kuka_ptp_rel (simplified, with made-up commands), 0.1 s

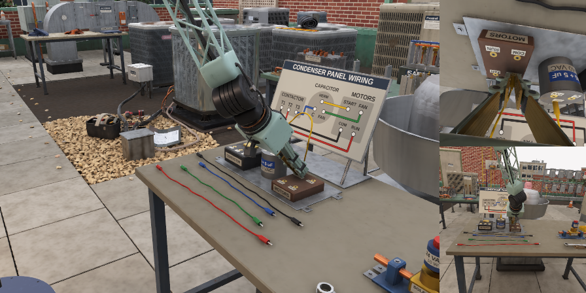R joints 45 66 86 -80 -29 42, 873 -620 62, 68 -1 -73, 1 100 0, 11. Torso joints 256. Base. Camera 105 -1343 535, 52 77 -36, 83 -56 -1

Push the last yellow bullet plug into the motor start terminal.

PTP_REL {A1 0.01, A2 -0.04, A3 -0.02, A4 -0.11, A5 0.00, A6 0.12}
GRIP(0.0)
